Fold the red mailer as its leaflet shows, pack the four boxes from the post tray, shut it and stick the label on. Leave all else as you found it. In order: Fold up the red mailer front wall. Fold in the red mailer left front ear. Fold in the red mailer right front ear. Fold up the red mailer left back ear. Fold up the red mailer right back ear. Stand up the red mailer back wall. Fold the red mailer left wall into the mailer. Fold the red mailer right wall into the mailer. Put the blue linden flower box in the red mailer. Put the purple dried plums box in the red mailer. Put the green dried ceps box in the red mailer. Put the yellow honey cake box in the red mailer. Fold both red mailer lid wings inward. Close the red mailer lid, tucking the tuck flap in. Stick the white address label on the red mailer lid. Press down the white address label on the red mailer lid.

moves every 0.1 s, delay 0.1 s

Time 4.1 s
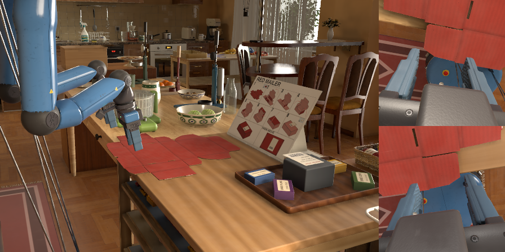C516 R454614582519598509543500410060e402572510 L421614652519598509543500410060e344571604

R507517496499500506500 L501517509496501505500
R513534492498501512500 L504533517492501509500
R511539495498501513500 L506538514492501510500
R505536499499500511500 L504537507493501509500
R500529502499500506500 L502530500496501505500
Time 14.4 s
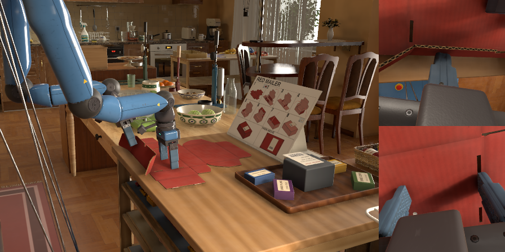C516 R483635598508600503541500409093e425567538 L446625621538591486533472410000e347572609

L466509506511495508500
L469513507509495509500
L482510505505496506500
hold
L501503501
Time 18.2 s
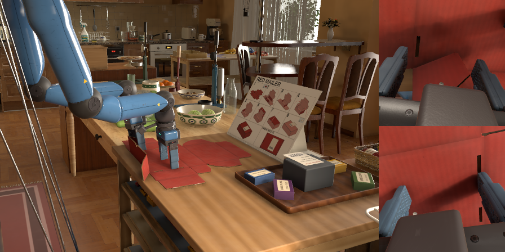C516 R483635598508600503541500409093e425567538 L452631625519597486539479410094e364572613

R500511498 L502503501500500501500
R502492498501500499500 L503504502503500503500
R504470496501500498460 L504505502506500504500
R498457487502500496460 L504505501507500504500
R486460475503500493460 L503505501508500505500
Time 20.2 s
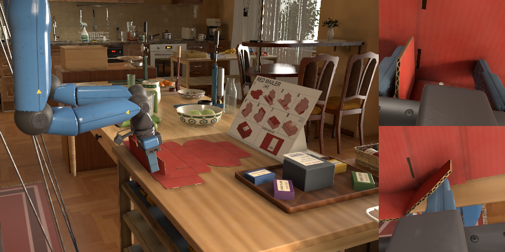C516 R473630569518597515540506409000e401572512 L455635626507600503540500409094e373570614

R499502540504499508500
R484503534504499508500
R475502527505499507500
R482503515503500505500
R496503506501500502540
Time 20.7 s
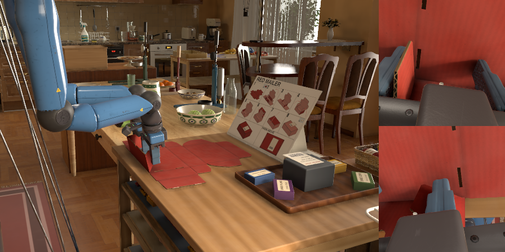C516 R470630587504597523540519410000e409572520 L455635626507600503541500409094e373570614

R502503502500500501540
R503503501500500501540
R502503501500500500540
R502503502500500500540
R502503502500500501540
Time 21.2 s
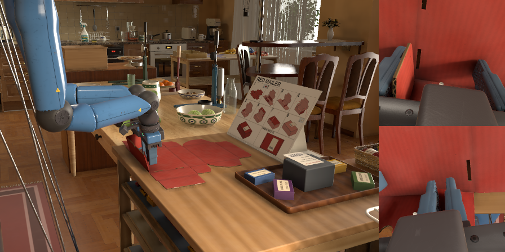C516 R468630588503597524539521410020e409572519 L455635626507600503540500409094e373570614

R503503502499500501540
R503503502499500500540
R502503502500500500530
hold
hold
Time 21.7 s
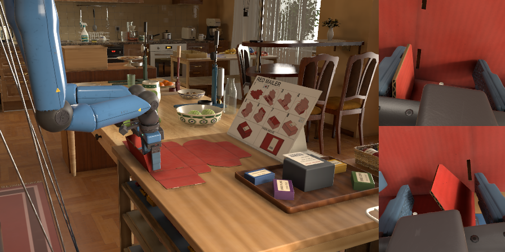C516 R468630588503597524539521410092e409572519 L455635626507600503540500409094e373570614

hold
R503503502499500500500
R505504502496500499500
R506506502493500499500 L503515504
R506507502491500498500 L505503507
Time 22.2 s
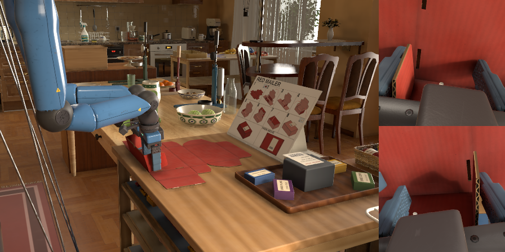C516 R468630588504598521539518410093e410572520 L455635626507600503540500409094e373570614

R506507502491500498500 L507490512500500498466
R505505502491500498500 L511480517496500498500
R504504499492500497460 L512477519492500497500
R504503495496500496460 L513482521490501496500
R505502491500500495460 L514487524490501497500
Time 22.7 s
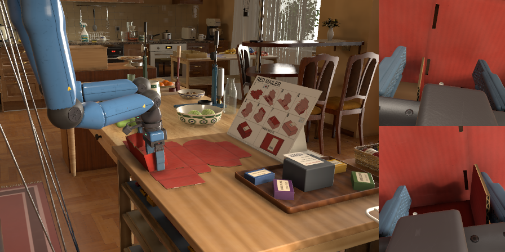C516 R471633589508600505540502408093e414571525 L460628633510599497541493409094e376570616

R507501489502500495500 L515489526490500498500
R508501489502500495500 L516491527490500498500
R507502490502500496460 L515492528490500498500
R507502491502500496460 L514493528491501497500
R504501494501500497460 L514493528492501497500
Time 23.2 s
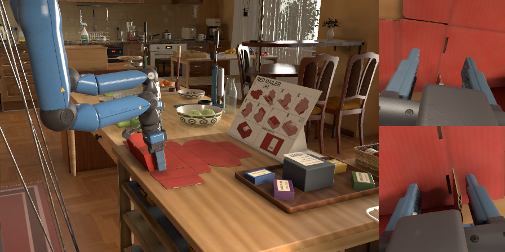C516 R475633583517598507540500408055e410572521 L468621648514596477539473412060e388565627

R501501498500500499460 L514493528492500498500
L514495529491500498500
R500503501 L513497527492501498500
R500505501498500504500 L508499517496500499500
R501508501497500508500 L502500505499500500500
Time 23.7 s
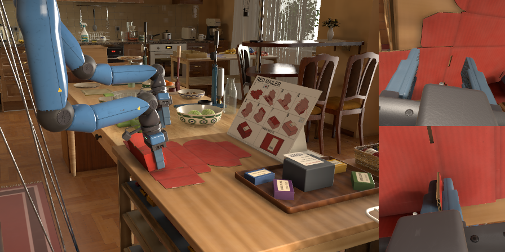C516 R476632581519598508540500408006e409572520 L476617663518590461536457417060e400554642

R501510500496500510500 L500501500
R501511500496500510500
R500511500500500507500
R500511500504500503500
R499511500506500502500
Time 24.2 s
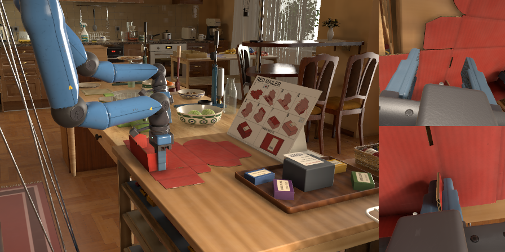C516 R476634582502600502540501408007e417571526 L476617665518590460536456418060e401553643

R498510499507500501500
hold
R497509499502500500500
hold
hold
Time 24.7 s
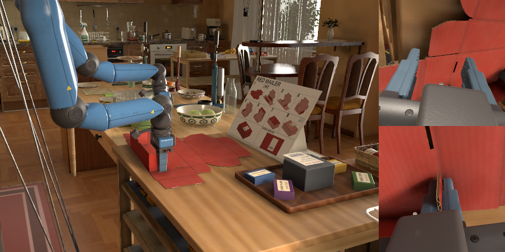C516 R477635582500600509540509409006e416571525 L476617664518590460536456418060e401553643

hold
hold
L500501500
hold
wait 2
L504515495497500499500
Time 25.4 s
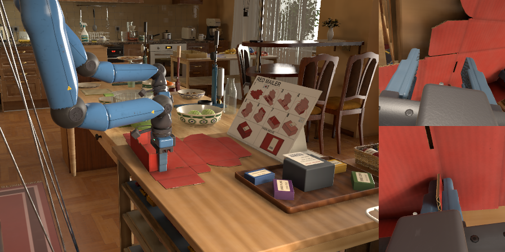C516 R477635582500600509540509409006e416571525 L476617664518590460536456418060e401553643

L508529489494501497500
L510532485
L510527483499500499500
R497510499499500499500 L509511482501500500500
R497510499496500498500 L509494484503500501500
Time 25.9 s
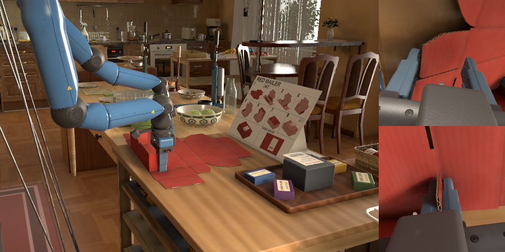C516 R477635582500600509540508409006e416571525 L480629657520587455534451420060e406548644

R497509499495500497500 L508488482507500503500
R497509499496500497500 L508490481511500505500
L509493480512500506500
L509496479511500505500
L510499479508500504500
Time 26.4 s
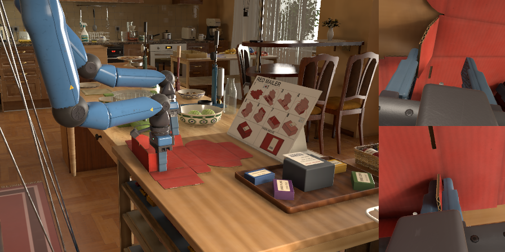C516 R477635582503600501540500408006e417571527 L484623647513595471537468413060e405554634

L510502478505500503500
L511507477500500500500
L511510478495500497500
L509516482492500496500
L507519486491500496500
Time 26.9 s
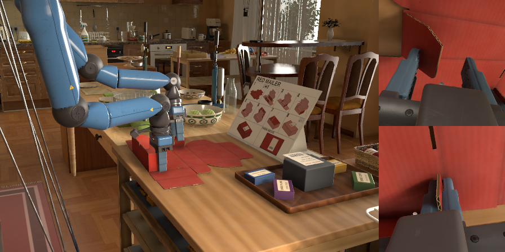C516 R477635582503600501540500408006e417571527 L489626635512595473537470412060e408553628

L504514493494500498500
hold
L502502500499500499500
R497509498500500500540 L500500502501500500500
R497509498500500500540 L494492512508500504500
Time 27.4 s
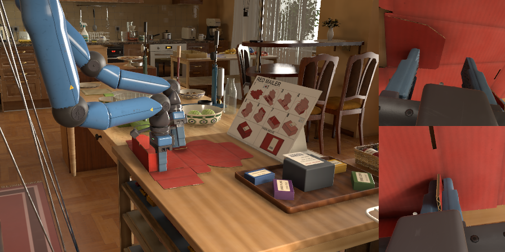C516 R477635582503600501540500408006e417571527 L491630632515593466536463415060e410551629

R498507499500500499540 L485484522515500506500
R504498502501501498540 L474489523517500506500
R511487505503501497540 L465498518515499504500
R517479506506501499535 L460506508513499501500
R519479504510501503500 L458511499512499499500
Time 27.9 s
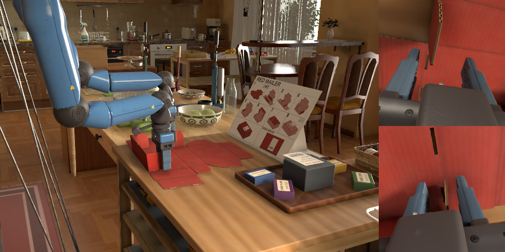C516 R480631583505600504540502408046e417571527 L478625642508599491539489409060e399559625

R521481501511500506500 L459514493511499497500
R523484499511500506500 L460514491509500495460
R525487498511500505500 L462515487506500493460
R526490497509499506500 L467514485504500493460
R527491497508499505500 L480509490502500496500
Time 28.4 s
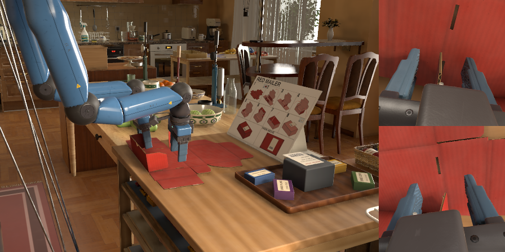C516 R492621583495597525538525411060e425569528 L456632637517598507539500408060e371571615

R527492497507500505500
R528494495506500505500 L500503500500500500460
R529496494506499504500 L501503500500500501469
R528497493506499504500 L501505500498500505500
R526498493505500504500 L500507500496500508500
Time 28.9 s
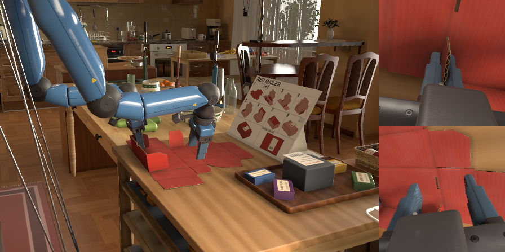C516 R508617580486592537536540416060e440564530 L453633635518598508539500408007e363572613

R516500496503500502500 L500508501496500510500
L500510501495500510500
L500510501495500505500
L500510500495500499500
L499511500494500498500
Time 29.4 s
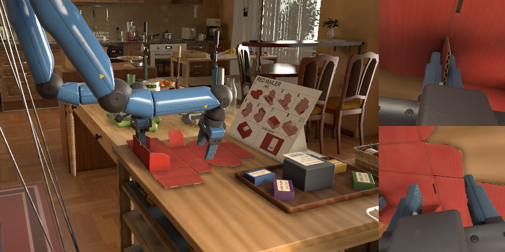C516 R513617579483590541535544417060e448561530 L453635635505600499539498408007e374570616

L499513500494500498500
L499513500496500498500
R502502501
hold
hold
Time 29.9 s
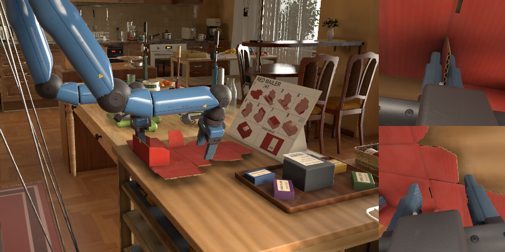C516 R513616579483590541535544417060e447561530 L453635636508599494539491408007e373570617

hold
hold
R502503502
R503503503
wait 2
R500517506503501502500
R497530511505502503500
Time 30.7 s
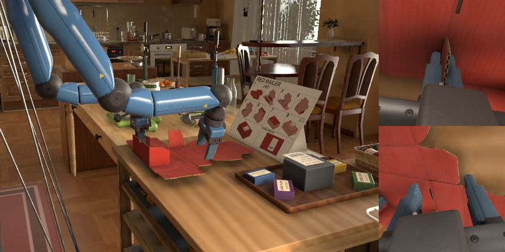C516 R513616579483590541535544417060e448560530 L453635636508599494539491408007e373570617

R496533515504502502500
R495528518
R494511519500501499500 L499513499501500502500
R495494518497501498500 L499513500504500503500
R493489520493500497500 L499513499505501503500
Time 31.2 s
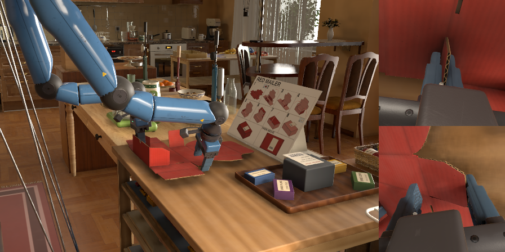C516 R511629587483587546532549419061e449560532 L453635636507600495539493408007e373570616

R493489520489500496500 L499513499504501503500
R493493521488500496500
R493497522488500496500
R493500523491500497500
R493503524495500498500
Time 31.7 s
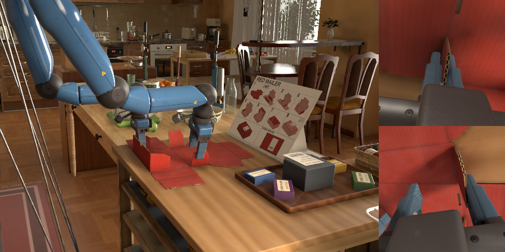C516 R506623597489596528535530411060e445560540 L453635636505600502540500408007e374570616

R493507524500500500500
R493510524505500502500
R494516520508500504500
R496520514509500504500
R499515508506500502500
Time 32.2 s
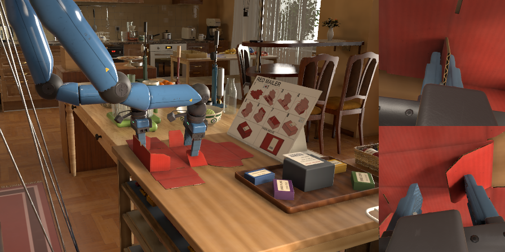C516 R502627609488595530535532412060e446557546 L453635636505600502539500408007e374570616

L498513500500500501540
L498513500500500501540
L498513500499501501540
L499511500499501501540
L500511500500500500531
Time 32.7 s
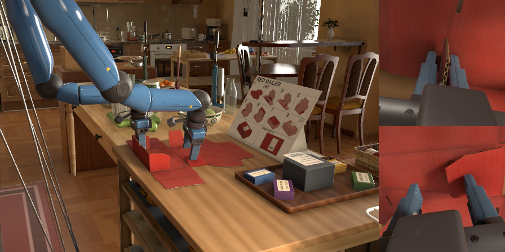C516 R501630611487593535534537414060e446557546 L453635636504600501539500408024e374570616

hold
L497511503500500500500
hold
R501502501
R502496499496500499500
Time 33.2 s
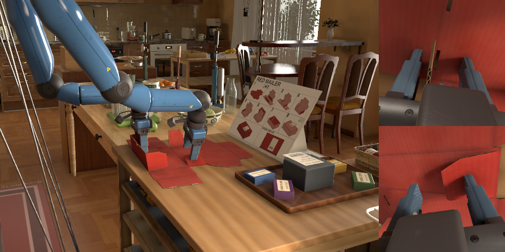C516 R501630611487593535534537414060e446557545 L454635635504600501539500408052e374570616

R504490495493500498500 L499509504
R507488492491500496500 L510503509501501498500
R508491489489500496500 L523496513502503496500
R510494487489500496500 L534494509
R511496484490500496472 L537496500501501498500
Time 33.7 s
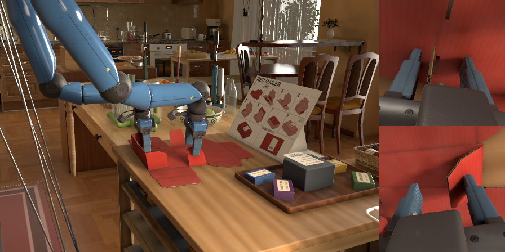C516 R503624607492597522535523409060e445557546 L458634638506600502537500407055e377569617

R512499483491500497500 L531499486
R513502483491500497500 L522501476
R513504485491500496500 L513504472
R512506487492500496500 L506509473
R507504493 L502514482
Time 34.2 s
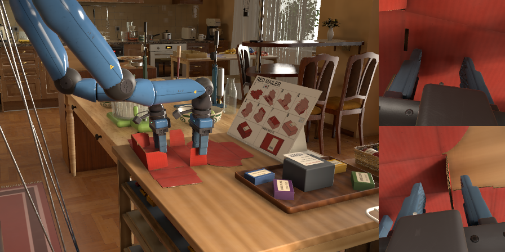C516 R510624598498600504536504407043e448555548 L473634629508600503537500407055e390565616

L500516490
L497517494
hold
hold
hold
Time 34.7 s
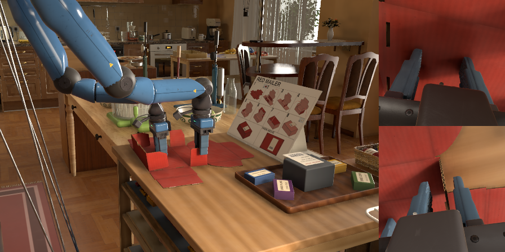C516 R511624596501600500537500407032e449554549 L474635625509599504537500407054e391564615

hold
R502502500
R503502499
hold
R503503499
